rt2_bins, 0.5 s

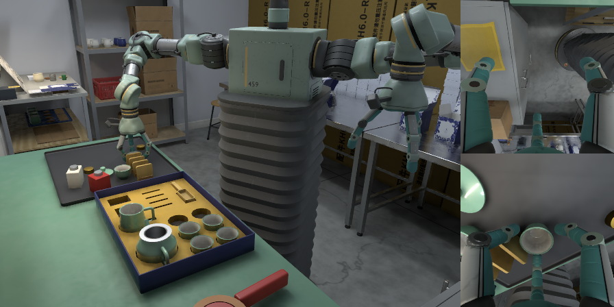R 218 -476 941, 0 0 -100, -99 14 0, 65, tips 0 -41 146, 35 20 146, -35 20 147. L 376 403 1181, 0 0 -100, 0 -100 0, 142, tips 0 82 147, 71 -41 147, -71 -41 147. Base. Camera 1157 428 1456, -82 -43 -38, -47 88 0

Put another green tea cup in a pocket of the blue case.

0 128 128 128 128 128 128 161 128 135 128 123 125 128 133 125 128 128 128 128 128 128 128 0 128 128 128 128 128 128 128 128 128 128 128 128
